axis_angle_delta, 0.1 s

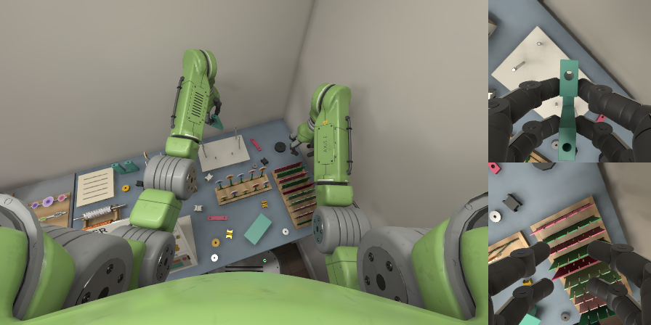R 483 -214 222, 5 1 -100, -11 -99 -2, 30, tips 18 -23 146, 18 23 146, -18 23 146, -18 -23 146. L 625 132 241, 17 5 -98, 87 -48 13, 8, tips 18 11 147, 18 -13 147, -18 -13 145, -18 11 146. Base. Head 0 62. Camera 98 0 846, 47 0 -88, 0 -100 0

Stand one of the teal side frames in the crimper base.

right position: 0.0 0.0 0.0; rotation: 0.94 0.35 0.00 0.1; gripper: 3.1; thumb: 0.0 0.0 0.0; index: 0.0 0.1 0.0; middle: 0.0 0.1 0.0; ring: 0.0 -0.1 0.0
left position: 0.7 -5.1 -2.1; rotation: 0.22 -0.04 -0.97 22.6; gripper: 0.0; thumb: 0.0 -2.3 -1.3; index: 0.0 3.3 -1.9; middle: 0.0 3.0 -1.7; ring: 0.0 -3.0 -1.8
base: 0.0 0.0 0.0
